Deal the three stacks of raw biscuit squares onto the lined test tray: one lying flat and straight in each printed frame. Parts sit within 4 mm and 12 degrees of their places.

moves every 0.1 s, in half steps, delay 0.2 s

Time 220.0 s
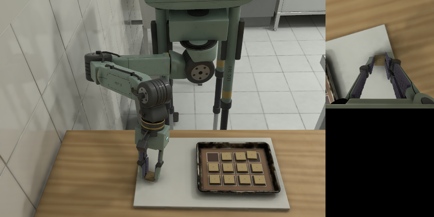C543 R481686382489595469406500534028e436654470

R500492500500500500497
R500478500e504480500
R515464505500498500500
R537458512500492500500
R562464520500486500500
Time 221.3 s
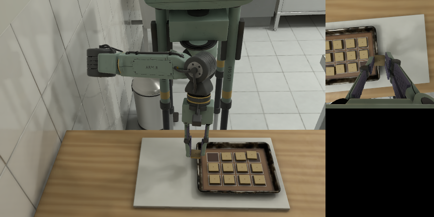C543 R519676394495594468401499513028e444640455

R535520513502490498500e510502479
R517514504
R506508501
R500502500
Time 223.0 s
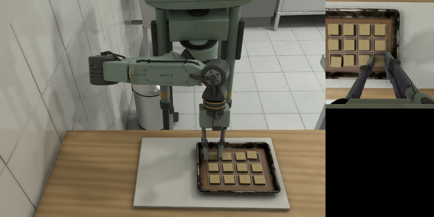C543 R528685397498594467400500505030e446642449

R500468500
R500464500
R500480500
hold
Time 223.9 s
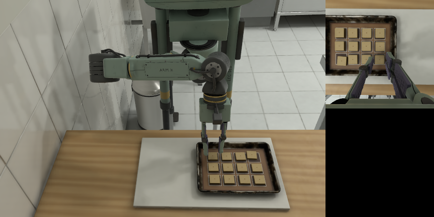C543 R528679397498594467400500505031e447639450

R501430532494500501540
R503436534492500501535e504470520
R503446530494500501500e504472520
R500460522496500500500
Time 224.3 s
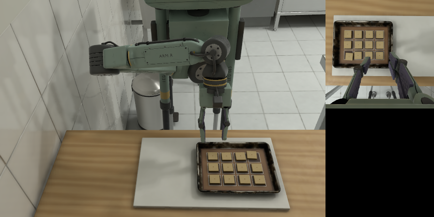C543 R528666403498593463400500505058e447634454

R499472514498500500500
R501484506
hold
hold
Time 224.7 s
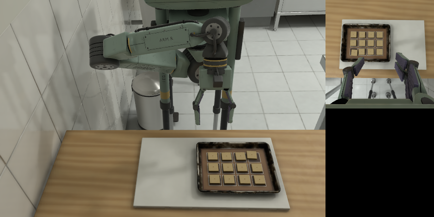C543 R528658407498591459400500505080e448631456

hold
R512506495500500500460
R527514489498500500460
R546518479498500500460
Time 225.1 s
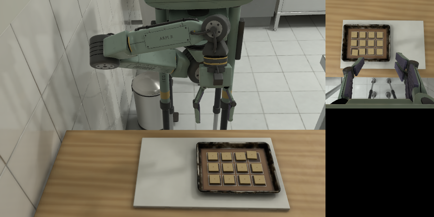C543 R528657407498591460400500505080e448630455

R560520472500500500460
R575526467500500500460e555484422
R583532464500500500460e564496409
R587542461500500500464e569514401
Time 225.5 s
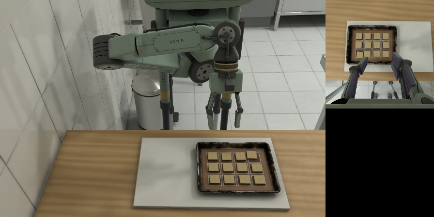C543 R539661402497591459400499505053e456626444

R577550464e564516417
R562556472
R540554482498500498500e532526455
R521542492e515540464
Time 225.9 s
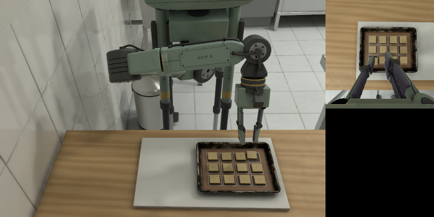C543 R556671394497592460400499505017e470628427

R508532497e506538475
R502526500e501526486
R500524500e497514494
R500516500e498508498
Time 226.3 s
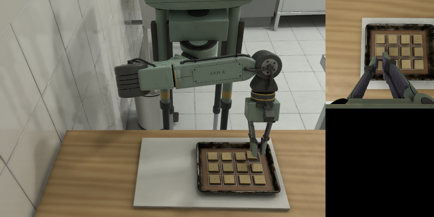C543 R560679393497591459400500505013e472635421

hold
hold
hold
hold
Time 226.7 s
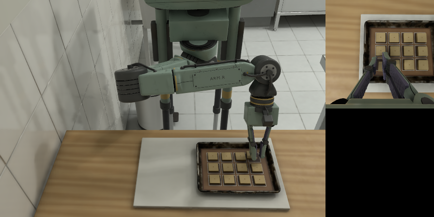C543 R560682393498591459400500505013e472636421

R500502500
R500506500
R500506500
R500506500
R500506500
R500506500
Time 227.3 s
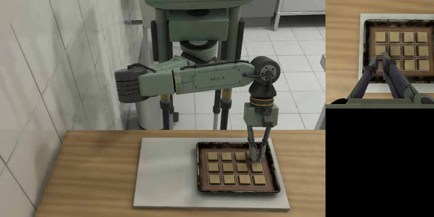C543 R560683393498591459400500505013e471636421

R500500500
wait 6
R500502498
R504502496
R505502493
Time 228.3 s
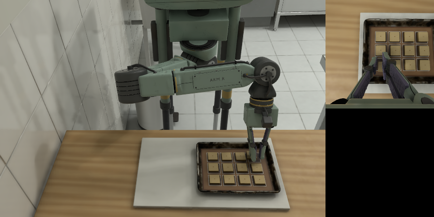C543 R560683393498591459400500505013e471637420

R507502493
R507502493
R506502495
R502498498
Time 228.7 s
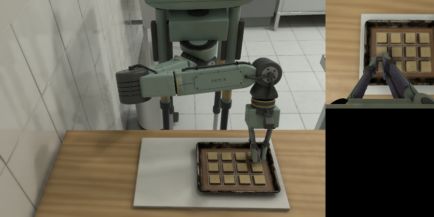C543 R561683391497591459400500506013e473636419

R500480498
R500462500
R500468500
hold
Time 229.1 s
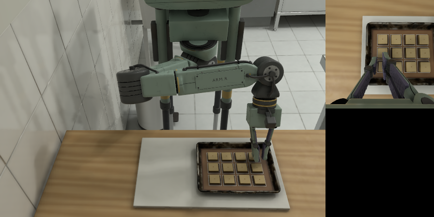C543 R561679391498591459400500505013e473635420

hold
hold
R501476506500502500540
R501452512500502500540
R502434524500500500540e507466513
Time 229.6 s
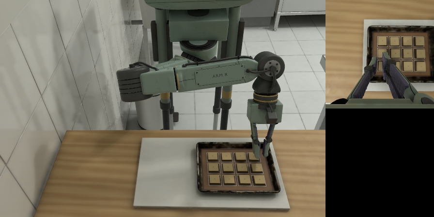C543 R561678391497591459400500505013e474634420

R501430532500500500540e508462517
R501434534500500500540e508466515
R503444532502500500540e509472511
R502458524502500500534
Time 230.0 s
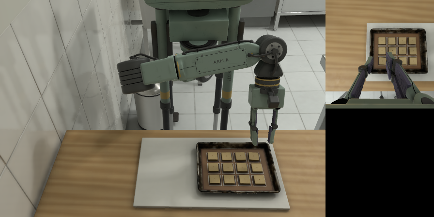C543 R562664396498591459400500506042e475627423

R501470514
R501486506
R500496502
hold
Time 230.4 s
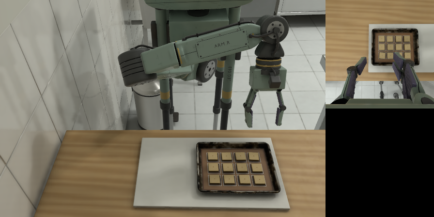C543 R562655401498591460400500506080e476624424

hold
hold
hold
hold
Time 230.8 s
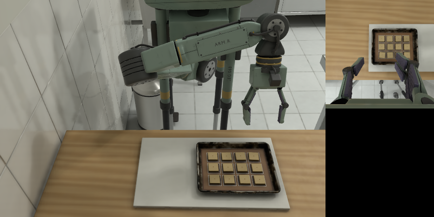C543 R562655401498591460400500506080e476624424

hold
hold
hold
hold
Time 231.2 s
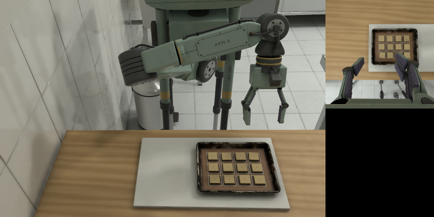C543 R562655401498591460400500506080e476624424

done
